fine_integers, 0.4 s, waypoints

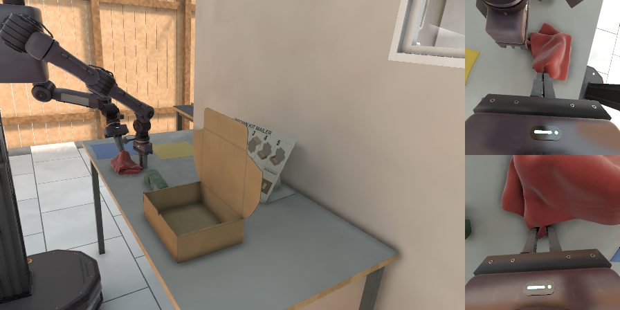R 506 -19 812, 0 0 -100, -26 97 0, 21. L 420 70 878, 14 -50 -85, -96 -26 0, 2. Base. Camera 137 -1573 1461, 46 82 -34, 88 -47 6
50648,-1911,81208,-4147,31132,66,2119,42044,7037,87839,21798,-16640,6175,207,0,0,0

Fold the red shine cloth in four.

50627,-1789,81160,-4150,31103,13,1115,42045,7056,87841,21801,-16628,6176,0,11,6,1
